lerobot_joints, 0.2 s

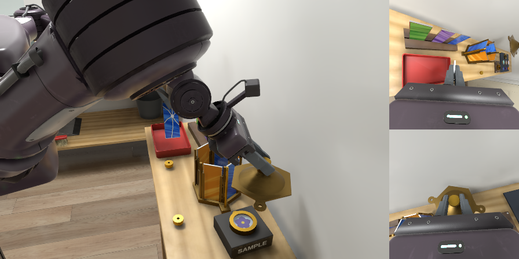R joints 145 45 -137 134 -72 -20 -168, 493 -269 1070, 64 -28 -71, -41 -91 0, 27. L joints 80 77 -81 122 -49 11 -53, 474 160 1007, 30 -62 -73, -30 -78 54, 2. Torso joints 724. Base. Camera 148 -655 1449, 38 76 -52, 89 -45 -1
{"right_j1.pos": 145.1, "right_j2.pos": 45.2, "right_j3.pos": -137.0, "right_j4.pos": 133.5, "right_j5.pos": -72.3, "right_j6.pos": -19.8, "right_j7.pos": -167.6, "right_grip.pos": 24, "left_j1.pos": 80.2, "left_j2.pos": 76.6, "left_j3.pos": -80.8, "left_j4.pos": 121.9, "left_j5.pos": -49.2, "left_j6.pos": 11.1, "left_j7.pos": -53.2, "left_grip.pos": 2, "t1.pos": 724.4, "forward.pos": 0.0, "left.pos": 0.0, "turn_left.pos": 0.0}

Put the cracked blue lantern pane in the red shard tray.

{"right_j1.pos": 145.2, "right_j2.pos": 45.1, "right_j3.pos": -136.9, "right_j4.pos": 133.6, "right_j5.pos": -72.3, "right_j6.pos": -19.8, "right_j7.pos": -167.5, "right_grip.pos": 0, "left_j1.pos": 78.0, "left_j2.pos": 79.6, "left_j3.pos": -81.3, "left_j4.pos": 122.3, "left_j5.pos": -46.0, "left_j6.pos": 10.4, "left_j7.pos": -50.6, "left_grip.pos": 0, "t1.pos": 724.6, "forward.pos": -0.1, "left.pos": 0.1, "turn_left.pos": 0.0}
